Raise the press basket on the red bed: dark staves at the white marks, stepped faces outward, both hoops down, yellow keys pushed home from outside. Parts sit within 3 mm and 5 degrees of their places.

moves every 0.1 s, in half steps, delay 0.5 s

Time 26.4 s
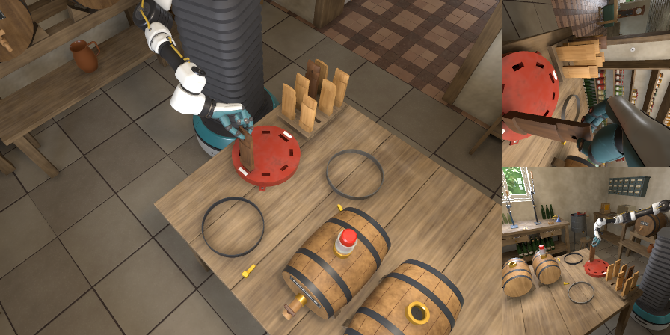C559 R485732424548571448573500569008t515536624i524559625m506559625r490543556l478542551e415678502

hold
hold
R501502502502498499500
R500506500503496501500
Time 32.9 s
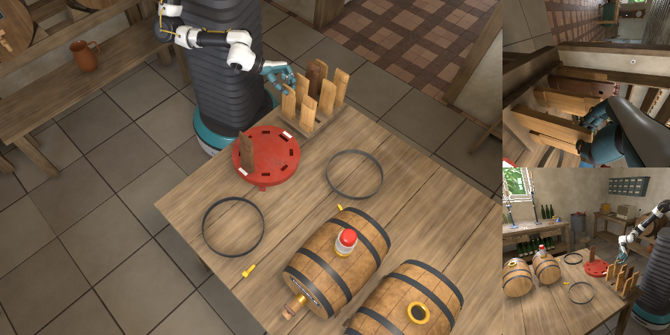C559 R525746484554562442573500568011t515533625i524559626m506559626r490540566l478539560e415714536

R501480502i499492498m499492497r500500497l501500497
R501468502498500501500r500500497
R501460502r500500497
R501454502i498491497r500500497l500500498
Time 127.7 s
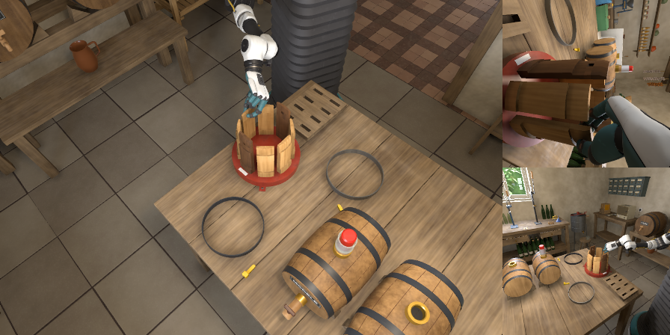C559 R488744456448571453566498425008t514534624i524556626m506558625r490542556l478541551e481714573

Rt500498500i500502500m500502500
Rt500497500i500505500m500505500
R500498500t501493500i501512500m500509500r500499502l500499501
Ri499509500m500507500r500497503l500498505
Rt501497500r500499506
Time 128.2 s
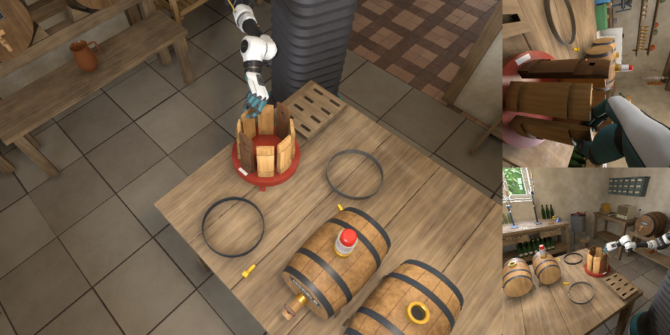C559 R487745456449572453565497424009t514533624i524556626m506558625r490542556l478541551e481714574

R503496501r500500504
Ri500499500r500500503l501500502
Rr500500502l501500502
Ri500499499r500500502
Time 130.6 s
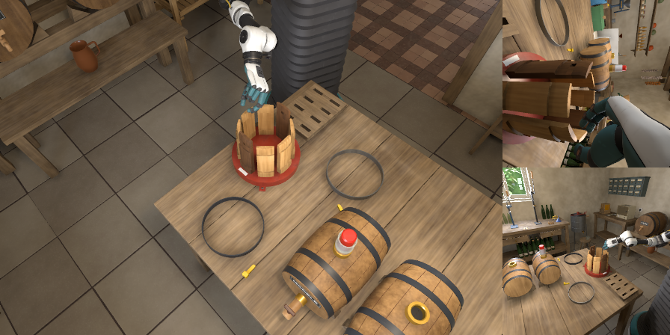C559 R487735456449572453566497425027t515526625i524568626m506567625r490540566l478539560e477710572

Ri500501500l501508496
hold
Rl500501499
hold
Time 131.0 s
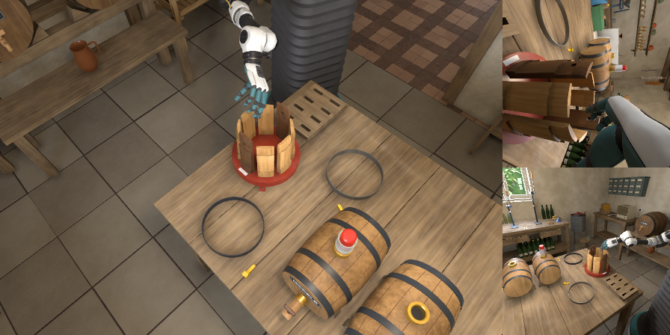C559 R487735456449572453566497424096t515490624i521603625m504600627r487589624l473577610e477710572

R502490504501496502500t500517501i500488501m500488499r500489500l500492504
R503478510503492501500l500489505
R504462518505484502500t500515501i500487500m500489500r500489500l500488504
R507446528508476503500t500513500i500489500m500488500r500489500l500487502
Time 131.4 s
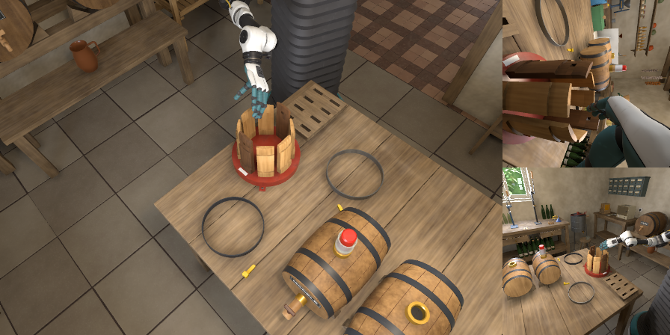C559 R487735456449572453566497424096t515488623i521606624m504607626r487606622l472604602e477710572

R512436530512470505500t500514500i500488500m500488500r500489500l499490500
R516432528512470505500t500513500i500488500m500488500r500489500l499493499
R518442522512474505500t500510500i500488500m500488500r500489500l500492499
R517456516509482504500t500509500i500488500m500488500r500488500l500489500
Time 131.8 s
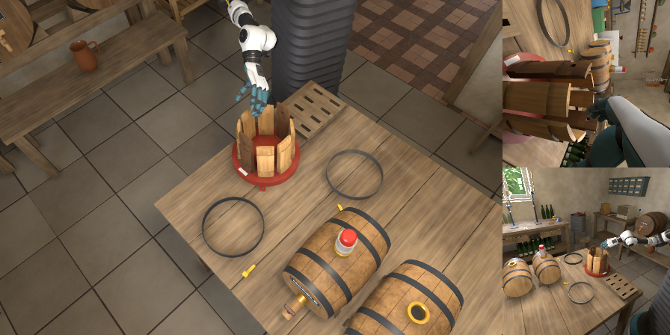C559 R488734456449572452567498426080t515501624i521595625m504597625r487597622l473594607e475709572

R513472509508488503500t500508500i500489500m500488500r500488500l500495500
R509486504t500502500i500495500m500495500r500494500l500496500
Rt500503500i500496500m500495500r500494500
R503498501m500499500
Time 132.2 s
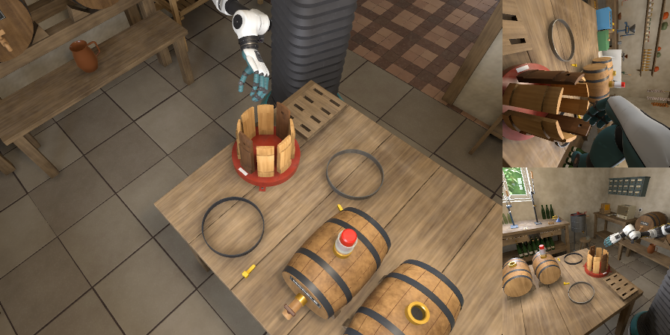C559 R489724461455573449578504437054t515515624i521583625m504584625r487586622l473579610e459694571

Rt501508498i500495499m500498499
Rt500502500i500498500m500499500 B499499501
Rt500499500i500501500m500499500 B498496503
B494490508
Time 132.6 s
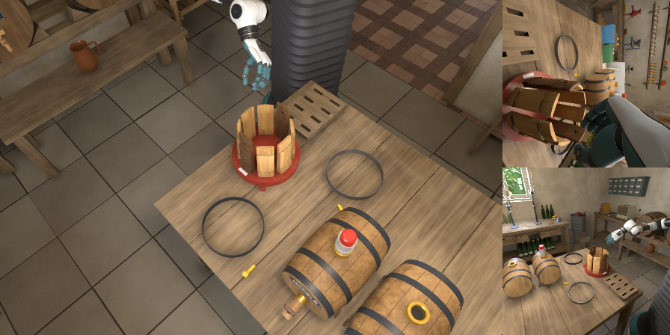C559 R492717464459575448585509448027t515526624i521568625m504569625r487570622l472570609e451681569

B490482514
B487475519
B485471522
B483468525
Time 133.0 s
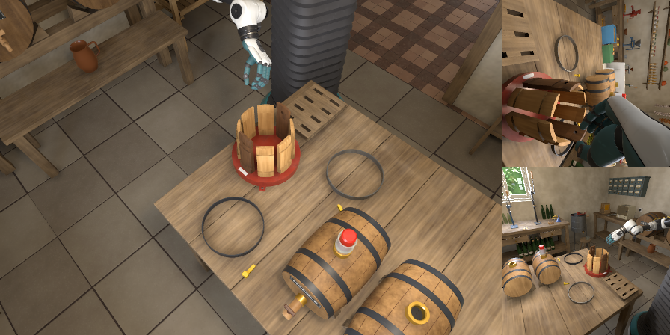C559 R492717464460575448585509448019t515531624i521564625m504567625r487567622l472569609e451681569

B482467526
B483467525
B484470523
B487476519
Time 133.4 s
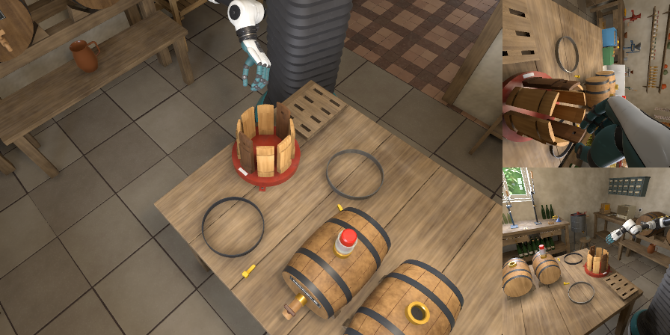C559 R490717462461575447586509451023t515528624i521566625m504566625r487567622l472569609e445681566

B490482515
B494488509
hold
B500498502
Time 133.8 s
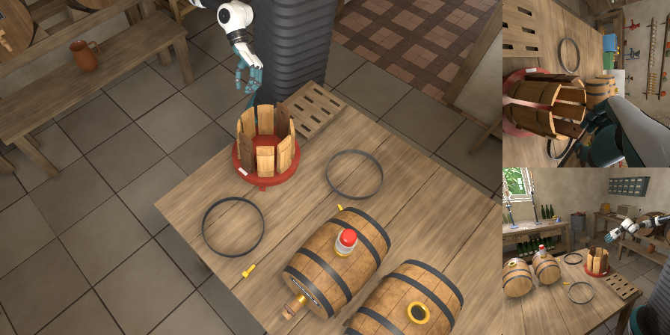C559 R485717460465575444590509457023t515528624i521566625m504566625r487567622l472569609e434681560

B499496504
B498492507
B498489509
B497486512
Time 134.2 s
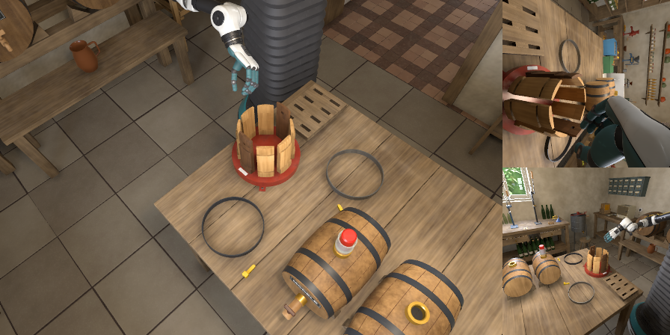C559 R483717458468575442592509461023t515528624i521566625m504566625r487567622l472569609e427681555

B496482515
B495480518
B495477520
B495475522
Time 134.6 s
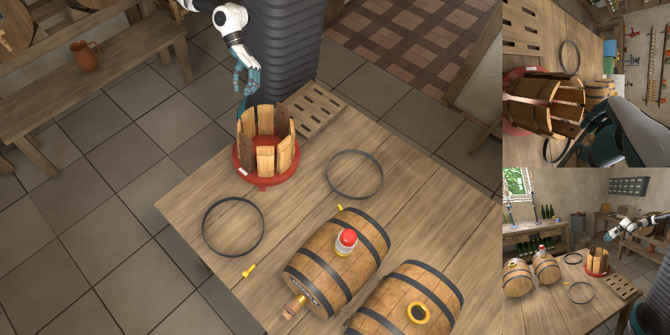C559 R484717457468575442592509462023t515528624i521566625m504566625r487567622l472569609e426681554

B494472524
B494469527
B493467529
B493464531
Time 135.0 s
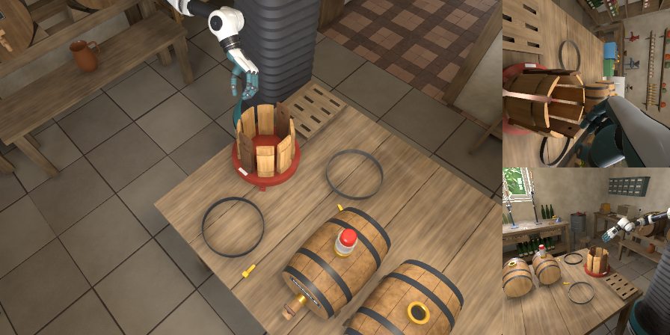C559 R483717453471575441594509466023t515528624i521566625m504566625r487567622l472569609e422681547

B492462533
B492461534
B492459535
B492458536
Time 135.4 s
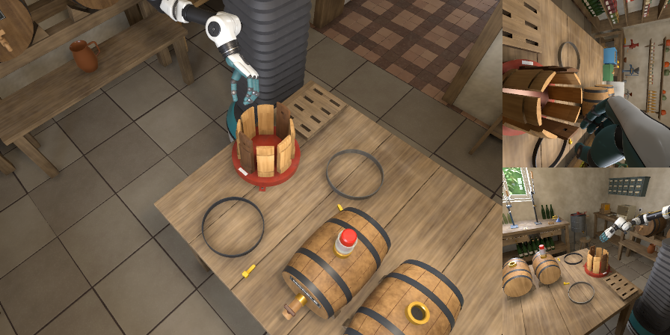C559 R483717447475575439595509472023t515528624i521566625m504566625r487567622l472569609e415681536

B492457538
B491456538
B491454539
B491454540
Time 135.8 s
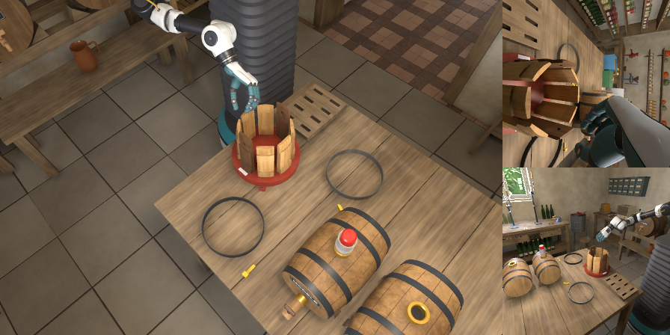C559 R484717438481575437598509482023t515528624i521566625m504566625r487567622l472569609e408681521

B491453541
B491454540
B491453541
B491453541
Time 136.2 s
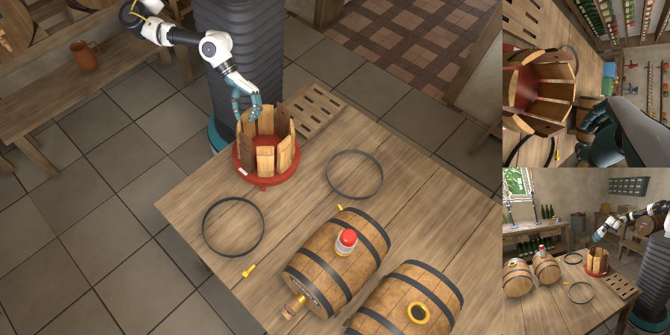C559 R486717428488575435599509492023t515528624i521566625m504566625r487567622l472569609e402681502

B491454540
B491454539
B492455539
B492456538
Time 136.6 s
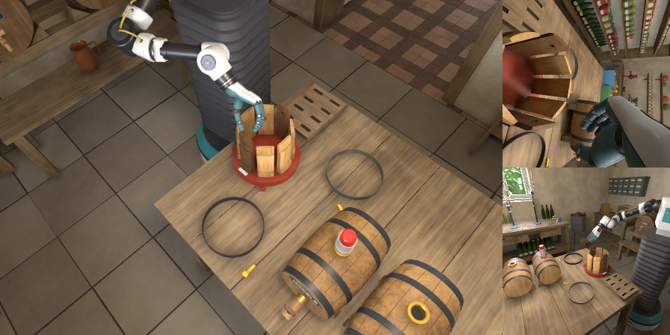C559 R489717419495575434600509502023t515528624i521566625m504566625r487567622l472569609e397681482

B492458537
B491458536
B492461534
B493463532
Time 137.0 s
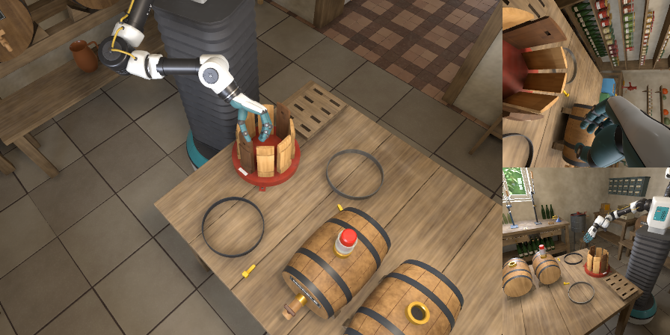C559 R494717408503575434598509516023t515528624i521566625m504566625r487567622l472569609e395681461

B493464531
B493467528
B493468527
B494471525
